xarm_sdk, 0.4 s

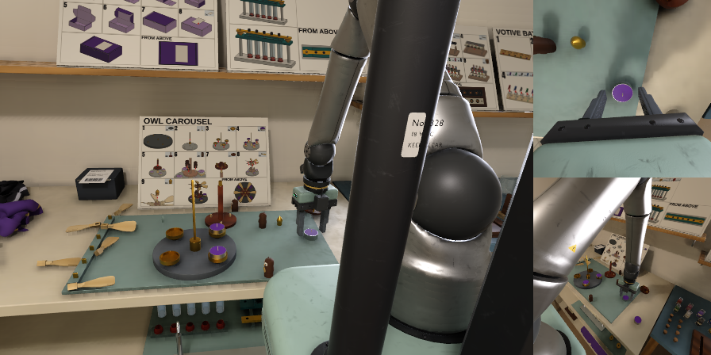R 464 23 835, 0 0 -100, 17 -98 -1, 58. Camera -304 291 1295, 92 -17 -36, -16 -99 4
arm.set_servo_cartesian([464.1, 23.1, 835.1, -179.7, 0.0, 10.1])
arm.set_gripper_position(446)

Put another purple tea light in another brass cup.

arm.set_servo_cartesian([463.8, 22.0, 828.1, -179.8, 0.0, 10.1])
arm.set_gripper_position(245)
